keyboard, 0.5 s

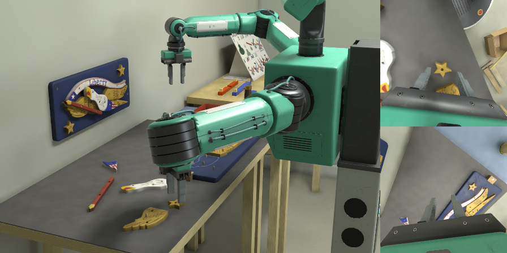R -54 484 2091, 0 100 0, 95 0 32, 36. L -43 675 1457, 1 100 0, 44 0 -90, 61. Base. Camera 715, 0 31 95, 100 0 0

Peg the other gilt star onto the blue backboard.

L> a1 f21 e1 x4
